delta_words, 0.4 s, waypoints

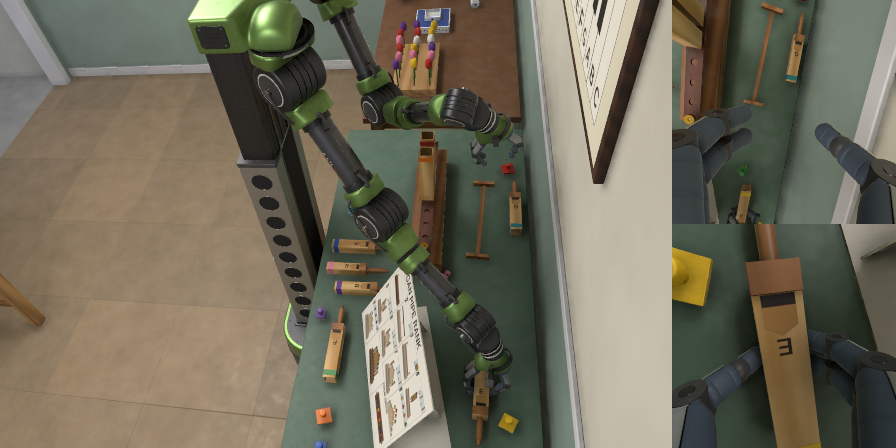R 173 1452 631, -22 95 -20, -95 -17 25, 32, tips 0 -25 144, 12 24 146, -12 24 146. L 270 1076 1099, 17 97 20, 98 -16 -8, 56, tips 0 37 145, 12 -36 147, -12 -36 147. Base. Camera 1481, -11 76 64, 99 14 0

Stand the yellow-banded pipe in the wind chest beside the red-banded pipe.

R up 16 close 14t500528487i500474490m500474490 L right 27 down 7 near 35 tipnear 1 tipright 1 open 1t500500500i500500500m500500499 B500500500
